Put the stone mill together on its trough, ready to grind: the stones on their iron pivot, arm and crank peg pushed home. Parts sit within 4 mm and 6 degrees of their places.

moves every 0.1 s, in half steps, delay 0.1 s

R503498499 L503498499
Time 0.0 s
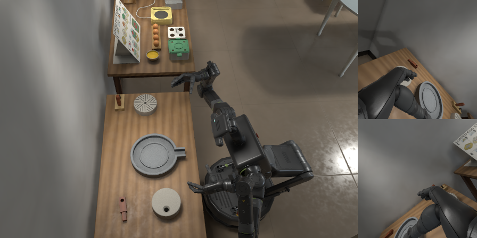C554 R512812532454519413411494546096t515488623i521606624m504606625r487607622l472604602e555880588 L531819401441528576571472565096t515512623i521394624m504394625r487393622l472396602e588855327

R504494500 L504494500
R506482501499500502500e501488498 L506482501499500502500e511484501
R508468502e504476497 L508468502e523470502
R511456501e511466496 L508456502e534458503
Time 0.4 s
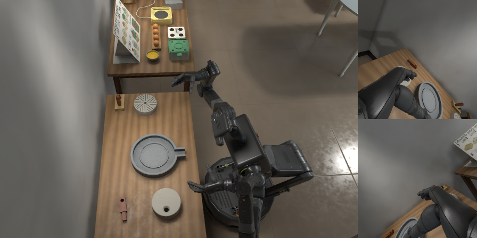C554 R513809532454518413411493546096t515488623i521606624m504606625r487607622l472604602e555877588 L532815401441528576571473565096t515512623i521394624m504394625r487393622l472396602e590851327

R508452502e515458496 L506450501e533452505
R504444500502500501500e516450499 L504444500499500502500e528448507
R500442500e515444501 L503442499e522448509
R500444500500500500500e515448501 L501446498e521448508
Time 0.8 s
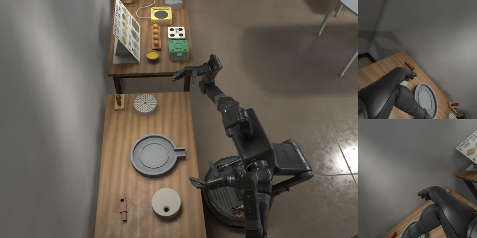C554 R514797533454518413411492546096t515488623i521606624m504606625r487607622l472604602e559866588 L533804401441527576572474565096t515512623i521394624m504394625r487393622l472396602e596840329

R500450500e516454499 L500452500e523452507
R503452499e516454499 L502452501e522452506
R503456499e514460498 L503456499e522456506
R503456499e514460498 L501456498e519458507
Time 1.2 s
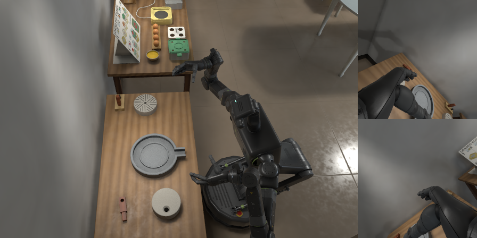C554 R514787533454518413411492546096t515488623i521606624m504606625r487607622l472604602e562856588 L533794401441527576572474565096t515512623i521394624m504394625r487393622l472396602e601830330

R501456498e514458498 L501458498e519458507
R500456500e514458498 L500456500e517456506
R500454500e512456499 L500454500e514456507
R498456499e512456499 L500458500e513458506
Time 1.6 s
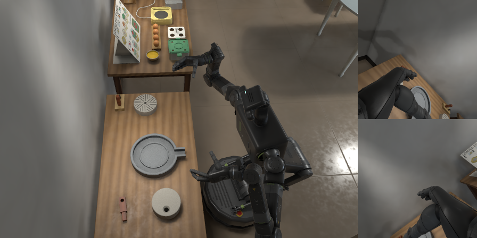C554 R514778533454518413411492546096t515488623i521606624m504606625r487607622l472604602e565847587 L533784401441527576572474565096t515512623i521394624m504394625r487393622l472396602e604821332

R499460497e512460499 L499462497501498498500e513462506
R499460497e512458499 L497460496e510462507
R498458499e510458498 L499458497e508460506
R498460499501500498500e507458499 L498460499e507464508
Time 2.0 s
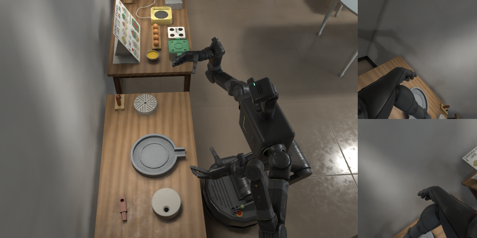C554 R513770532454518413411492546096t515488623i521606624m504606625r487607622l472604602e567838587 L532776401441527576571473565096t515512623i521394624m504394625r487393622l472396602e606812333

R496464498e508462497 L498466499501500498500e508466506
R496472498e509472491 L496474498e513470506
R496484498e506486492 L496484498e511482505
L496494498e501496503
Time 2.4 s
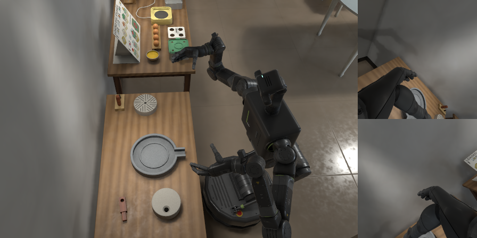C554 R513764532454519413411493546096t515488623i521606624m504606625r487607622l472604602e569832586 L532770401441528576571473565096t515512623i521394624m504394625r487393622l472396602e609806334

hold
R498498499
R500496500
hold
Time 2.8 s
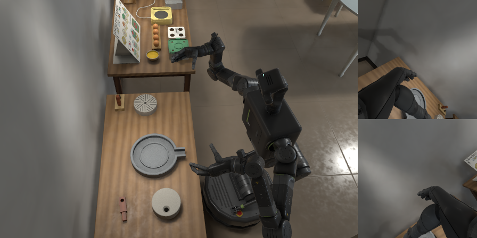C554 R512764532454519413411493546096t515488623i521606624m504606625r487607622l472604602e569832586 L531771401441528576571472565096t515512623i521394624m504394625r487393622l472396602e608807335

L503498499 B500499498
B502495489
B505487473
B507478456
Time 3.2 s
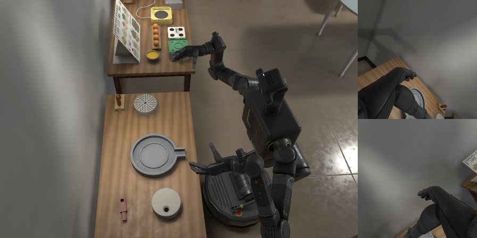C554 R514764537451519415413493549096t515488623i521606624m504606625r487607622l472604602e571832590 L529771405444527578573473562096t515512623i521394624m504394625r487393622l472396602e602807337

B508472443
B509468436
B510467433
R504496497500500500500 B510469437
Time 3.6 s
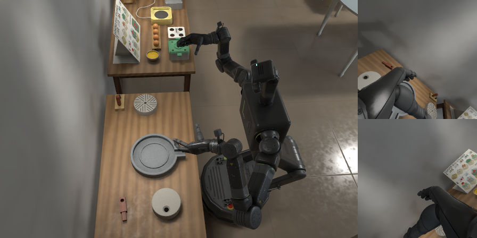C554 R521764570436519425423493564096t515488623i521606624m504606625r487607622l472604602e588832609 L511771437459528587583473548096t515512623i521394624m504394625r487393622l472396602e572807356

B508474447
B506481461
B503490479
hold
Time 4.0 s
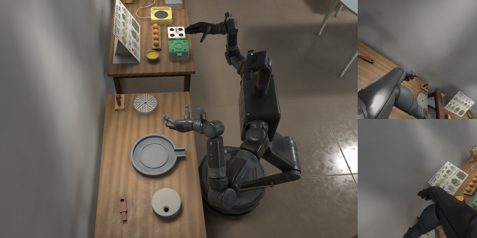C554 R529764590428519434432494573096t515488623i521606624m504606625r487607622l472604602e600831621 L503771460470528591589473537096t515512623i521394624m504394625r487393622l472396602e554807371

hold
hold
hold
hold
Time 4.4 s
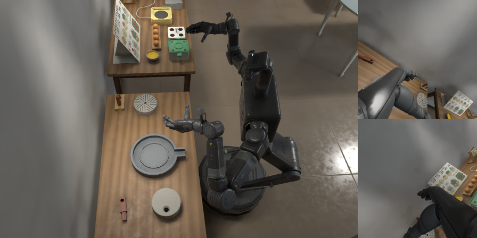C554 R530764588428519434432493573096t515488623i521606624m504606625r487607622l472604602e600832621 L504771458470527591589473537096t515512623i521394624m504394625r487393622l472396602e554807370

R498500504
hold
hold
hold
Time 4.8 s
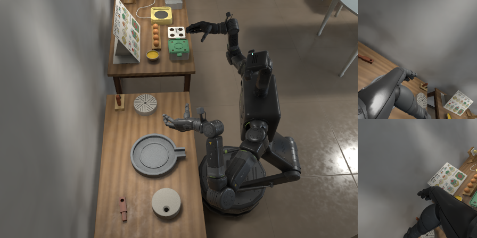C554 R530764589428519434432493573096t515488623i521606624m504606625r487607622l472604602e600832621 L504771459470528591589473537096t515512623i521394624m504394625r487393622l472396602e554807371

Lt505497501i500497499m500499500
Lt534476501i501487494m500492499r500497499
Lt556446489i503478488m500478494r499488496l498496497
Lt551421468i505469477m500466486r497476488l494493495
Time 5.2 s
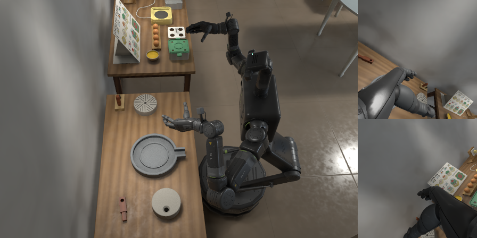C554 R529764589428519434432493573096t515488623i521606624m504606625r487607622l472604602e600832621 L504771459470528591589473537090t552488624i522382619m504383624r487388620l471395602e554807371

Lt512415454i504476480m500466481r496473484l491487489
Lt483437463m500481487l491485486
Li501494494m501491492r498490491l494489490
Lt488490495i501496496m501495495r499493493l497494493
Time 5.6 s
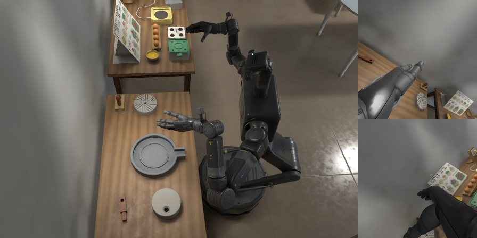C554 R530764589428519434432493573096t515488623i521606624m504606625r487607622l472604602e600832621 L504771459470528591589473537029t562400576i526360602m504350606r483361604l462382591e554807371

Lt493497499i501497496m500496496r499494494
Rt505503501i500503499 Li500497496l499498497
Rt534524502i501513494m500508499r500503499 Ll499497497
Rt556554489i503522488m500522494r499512496l498504497 Lt500499500r500499499
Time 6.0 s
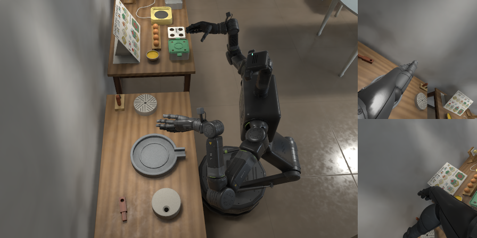C554 R530764589428519434432493573096t527495625i521610622m504609625r487607621l472604602e600832621 L504771459470528591589473537029t555397575i526359600m504347602r482355598l460378586e554807371

Rt551579468i505531477m500535486r497524488l494507495 Lr500500499
Rt513585454i504524480m500534481r496527484l491513489 Li501497496r500501500
Rt483563463m501518487l491515486
Ri501506494m501509491r498510492l494511490 Li501497496
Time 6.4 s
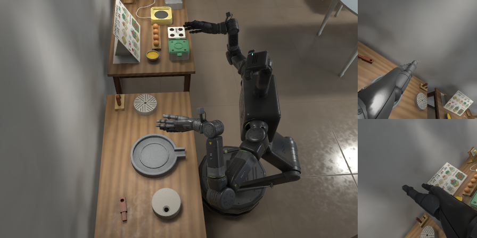C554 R530764589428519434432493573037t571592581i526639603m504648607r484637606l464615594e600832621 L504771459470528591589473537029t555396575i527358599m504346602r482356598l460377585e554807371

Rt487511494i501504496m500505495r499507492l497506493
Rt494504499i501503496m500503497r499506493 Li500497496
R491510496498500499500i500503496m500502499l499502497 L493510510501500498500i500498497
R474528490495498496500l499503497 L482526529502500496500
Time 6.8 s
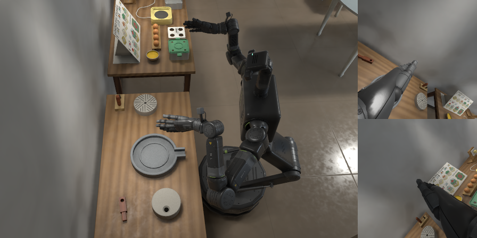C554 R529765589428519434432494573029t557604575i526641600m504653602r482645598l461621587e600832620 L503771459470528591588472538029t555396575i527358599m504346602r482356597l460377585e553807371

R454548484494496490500t501500500 L469546550503500495500
R441562480491496487500t501500500 L459558562504498491500i500497496
R433572478487496485500i501503496 L454566571504498487500
R431576478485494481500t501500500 L453570573504498487500
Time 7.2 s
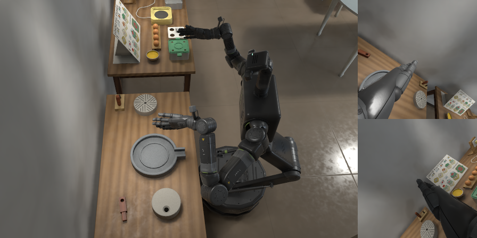C554 R518777585431520430429505571029t557604574i526642599m504654602r482645597l460623585e600837617 L496783472471527592586465537029t555396575i526358599m504346602r482356597l460377585e544813380

R432576476484494479500t499500500i501503496 L455570574507498486500
R432576476482494478500 L455570574508498484500
R430576475483492476500t499500500i500502497 L455570574508498484500
R430574475482492473500i500503496 L453570573506498483500i500498498
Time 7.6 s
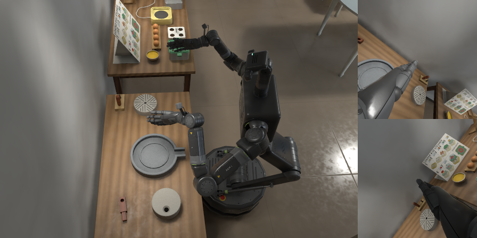C554 R503794580439521424428525565030t557603574i527642599m504654602r482645597l460623585e597840615 L486798488474526593581454536029t555396575i526358599m504346602r482356597l460377585e537823394

R432574476482492473500t498501500i500502497 L453570573507498481500i501498497e476532564
R432576476482494473500t499501500i500503496 L455570574509496482500e480530564
R432576476484494474500i500502498 L456568572509496482500
R430574475484492472500t501500500i500503496 L456568572509498482500i499500500
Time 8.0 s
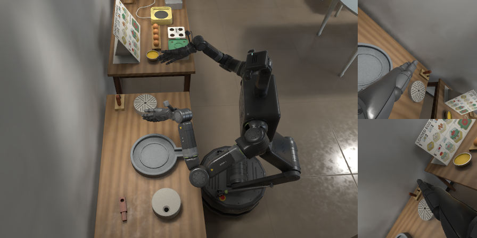C554 R488811575448521418432547556029t556604574i526643598m504654602r482645597l460623585e589841612 L476814505475524594574442534030t555396575i527356596m504346602r482356597l460377585e532830408

R432572476484492472500 L454570571508498484500i500500501
R433574474485494475500t501500500 L454570571508498484500
R434574475488494479500i500499501 L457568570507498486500
R438566477490496480500 L459562567506498487500i500500499e493510565
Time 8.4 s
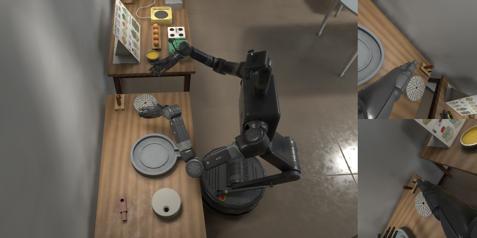C554 R473828570457521412439565546031t557603574i527644596m504654602r482645597l460623585e577843605 L466829521478522595566432531030t555396575i527356597m504346602r482356597l460377585e531835423

R446560478493496483500 L461556561505498489500i500499499e492504563
R452554479494498488500t499500500 L466548552504498491500i499500500e494502559
R460546483495498491500 L472542544503498493500i500501501e497502552
R467536486497498492500 L475534537i500501500e498498546
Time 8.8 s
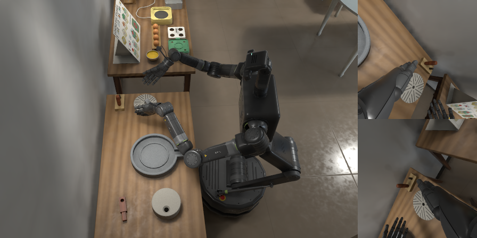C554 R462840566461520410445573540030t556604574i526644597m504654602r482645597l460623585e568844599 L459840533479521596561426529029t555396575i527356597m504346602r482356597l460377585e530836435

R472528489 L481528531501498498500i500500499
R478522490 L485520522i500500499
R486514491500502500500 L491512514
L498504504
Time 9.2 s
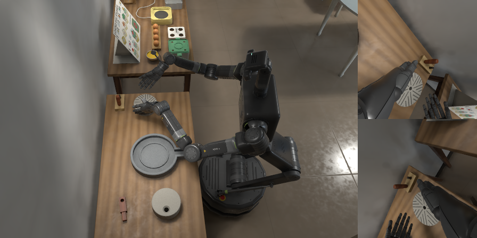C554 R457846564462520410446575539030t556604574i526644597m504654602r482645597l460623585e564844595 L455846539478520595560425530029t555396575i527357596m504346602r482356597l460377585e530836441

Li500500501
hold
hold
hold
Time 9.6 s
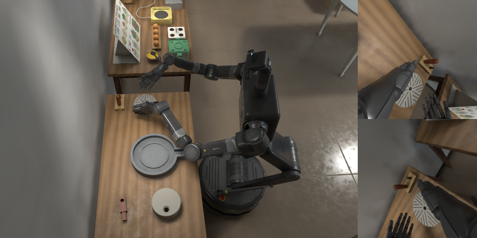C554 R457846564462520410447575539030t556604574i526644597m504654602r482645597l460623585e564844595 L455846539478520595560425530029t555396575i527357597m504346602r482356597l460377585e530836442

hold
R504494497 L502494496
hold
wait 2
R504522487 L506522505
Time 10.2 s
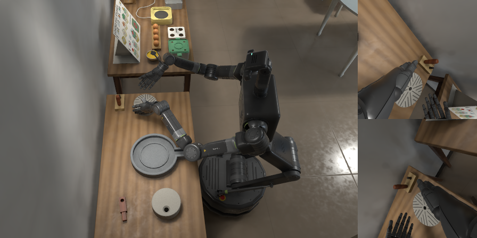C554 R457845564462520410447575540030t556604574i526644597m504654602r482645597l460623585e564844595 L455846539478520595560425530029t555396575i527357597m504346602r482356597l460377585e530836442

R506544474 L511544514
R505550471 L509552518
R502538479 L505538513
R501520480497500501500 L504522515503500499500
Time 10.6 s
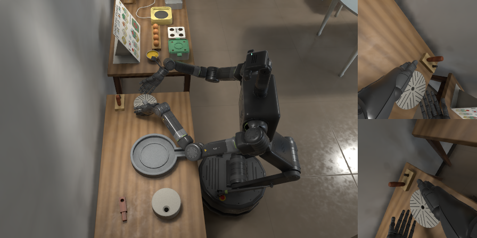C554 R458855559462520410447575539030t556604574i526644597m504654602r482645597l460623585e566848592 L457855542478520595560425530029t555396575i527357597m504346602r482356597l460377585e532840445

R501504474496500500500 L504504520504500500500
R502494468488500501500 L507492528512500499500e502498519
R503492457481500502500l500497503 L509490536519500498500l501503503e499496515
R503492448477498502500r499495506l500496504 L512490544523500498500r500503505l500503504e498494517
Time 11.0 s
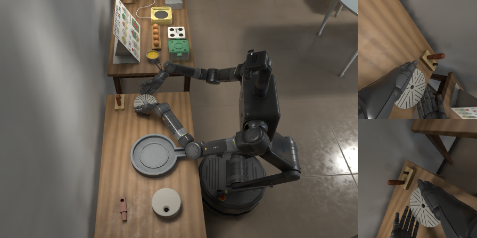C554 R458855556460516410447576537031t556604574i526644597m505655600r484651589l461628578e567850591 L457856546477516596559424527030t555396575i527357597m504346601r484350590l461372579e533839447

R501494443475496501500m499497503r498492510l499494507 L514490549525502499500r498506509l499506507e500494518
R500496445475494501500m499496504r497490514l498494508 L516492545525504499500m499503504r497508511l498507509e502500519
Rm498494506r497487518l498492511 L516492541r496508512
Rm497495506r496484521l498490514 Lm498505506r496510514l498512515
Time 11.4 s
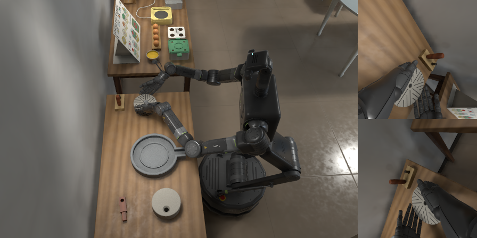C554 R458855555459515410446576537032t556604574i526644597m506659595r485655582l462632571e567851590 L456856547475515596558423527031t555396575i527357597m506343598r486347586l463370574e531837447

Rm497492510r496482523l497489516 Lm498504505r495511514l497512515
Rm497491511r495481524l497487517 Lm497505505r495512515l497513516
R502496450m496491511r495479525l497486518 Lm497505505r494513516l497514516
R503496448473492500500r495478525l496485519 Lm497505505r494514517l496515516
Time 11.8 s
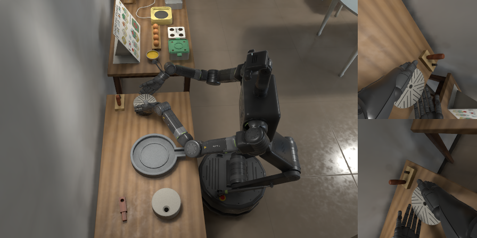C554 R458855555458516410447575538032t556604574i526644597m506657597r485654585l461631574e567851590 L456856547475516595558424528029t555396575i527357597m505346601r485349589l462372578e531837447

Rm496491510r494477526l496483519 Lr493514516l496515516
R504494446m496493509r494478525l496483519 Lm498504504r493515515l495515516
R504492446m497492509r494476525l496482519 L523484544528508498500r493515515l495516516
R504488446471492499500m497491510r494477524l497481519 L523480544m498503504
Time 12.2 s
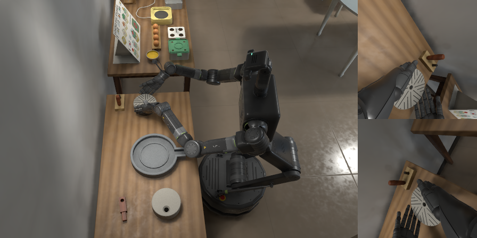C554 R458855556458517411447575539031t556604574i526644597m504655600r483652588l459629577e567851590 L455856546475517595558424529029t555396575i527357597m504348603r483351592l460373579e531836446

R504482446r495476525l498481520 L522476542528506498500r494516515l496518517
R505476444473492500500r495474525l498481519 L523470540528506498500m500503503r495519517l497518518
R504470446m500492508r497473525l500480519 L525464541m500502502r496519518l498519518
R502460445r498474524l501480519 L524454543527506500500r498520519l500520519
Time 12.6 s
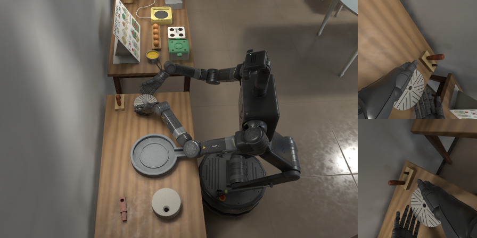C554 R458854556459518411448575539029t556604574i526644597m502652603r478650591l455626580e567850591 L455855546476518595558424529028t555396575i527357597m503349604r479352592l455373579e530836445

R501452447m501494506r500473524l502480519 L523444544m501500501r499521520l500521520
R503444448m501495505r501472524l502479519 L521428544m501500500r500521520
R504436446m501497503r501472524l503479519 L521416544r501522521l504520520
R505426440474494503500r502472523l504479519 L522404537m501498498l506520520
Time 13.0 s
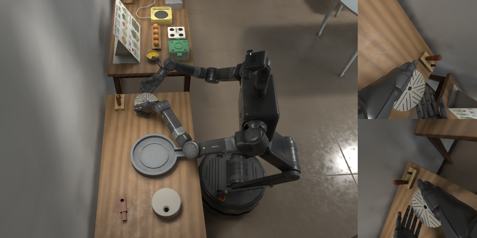C554 R458846556459518410447576539027t556604574i526644597m504648608r479647594l455624582e565848592 L456849544476519595557424529028t555396575i527357597m504349604r475351591l451374579e529834444

R506418432m501498502r502472523l505479519 L524396529m500498498r503523522l507521521e491480505
R511418410m501499501r502472523l505479518 L526398506526504501500m500499499r504523523l508522522
R516430385474494503500r502472523l505479518 L531410482m500500499r505524523l509523522
R520452367m499503497l506479517 L535434464m500500499r506524523l508524522
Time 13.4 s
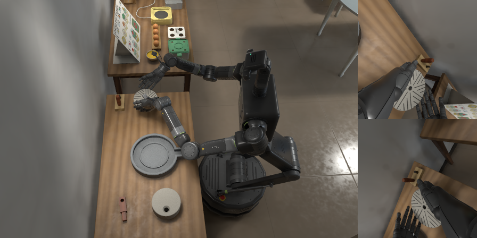C554 R459834549459519411448576540027t556604574i526644597m505647609r482646596l458623584e561844592 L458836537475519595557424530029t555396575i527357597m504347602r478352592l454374580e527830436

R522464359474492503500m499504496l506479517 L537450456r506523522l508523521e513520442
R522478358m499505495l505479517 L537462456r506524522l508523521e519522438
R525482357m500504496 L538468454r505525523l508523521
R527484357 L535470455r504526523l507524521
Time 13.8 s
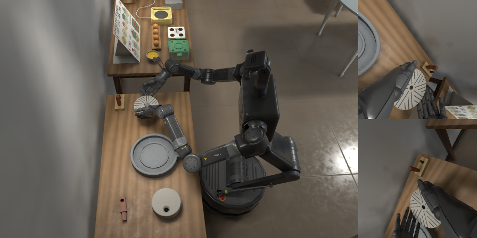C554 R463831530459519411448576540029t556604574i526644597m504652603r484645597l461623585e558847585 L461833518475519595557424531029t555396575i527357597m504347602r483352593l459374581e530831419

R527484357r497473521 L535470455r503527523l506524521
R525482357 L536472453r501528524
R526482355 L536474453r500529524e537514438
R528480356r496472521e486520429 L536474453l504525520
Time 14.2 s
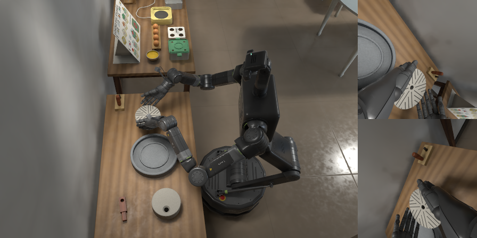C554 R466831510459519411448576540030t556604574i526644597m504653602r484645597l460623585e555849575 L465832498474519595557424531029t555396575i527357597m504347602r485353594l461374582e537832402

R529482358e484508446 L534474457r499529524l503525520
R529480358l503479517e480496455 L534476457
R531478359r496473521e480496446 L533474458r498529523l503524519
R531478362e485508430 L534478461l503524519
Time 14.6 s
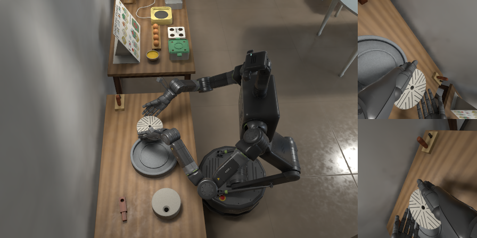C554 R470832491459520411448575540030t556604574i526643597m504653602r483645597l460623585e550846569 L469832479474519595557424531029t555396575i527357597m504347602r484353596l460376583e546829386

R529480367 L532478467l503523519
R528484374l504478517 L529484472r498529523
R526488382 L527488480
R526494392r496473521 L526496493526506501500l504523518
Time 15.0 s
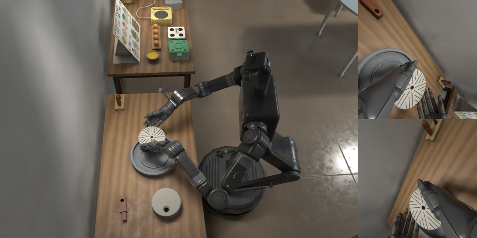C554 R473833474460520411448575540030t556604574i526643597m504653602r482645597l459623584e548847558 L473833462475519595557424531029t555396575i527357597m504347602r483354596l459376584e557826374

R523498402471492504500l504477518 L523500502
R522502413 L521506512
R520504423e518520458 L516508521
R518502431l505477518 L515506529l505523518
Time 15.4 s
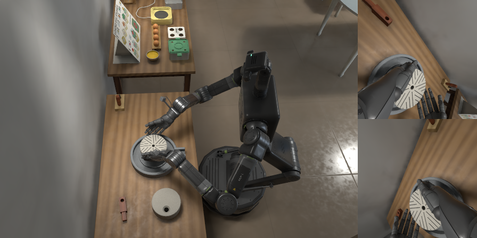C554 R475839465460520410448575540030t556604574i526643597m504653602r482645597l459623584e549850552 L475838453475520595557424532029t555396575i527357597m504347602r482354596l459377584e564824369

R515498436 L514504536
R516490443r498473520 L512498544
Rl506477518 L511488550
Ll506523518
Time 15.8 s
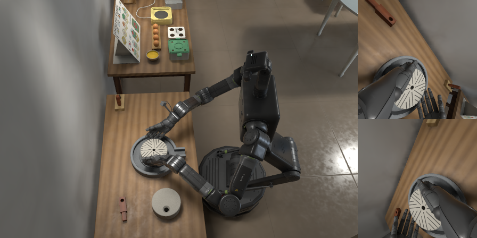C554 R475842463460520410448575540030t556604574i526643597m504653602r482645597l459623584e550851551 L476842450475520595557424532029t555396575i527357597m504347602r482354596l459377584e566824368

R512472452
hold
R512474452473494505500 L510482554530506501500
R511474454474494503500 L509484555532506502500
R510474456476494504500r498473521l506477518 L508484557533506500500
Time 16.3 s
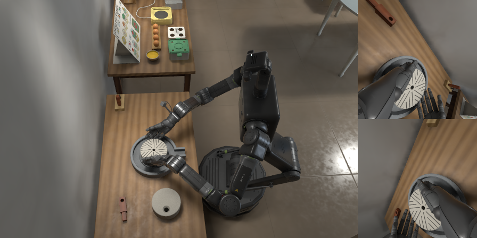C554 R475843463460521411448575541030t556604574i526643597m504653602r482645597l459623584e550851550 L475842450474519595557424531029t555396575i527357597m504347602r483354596l460377584e567824368

R508474455476494504500 L506484556533506500500
R510484456 L507490554532506502500
R511496454474494503500 L510500554
R514500453r497474521 L511502554l506523518
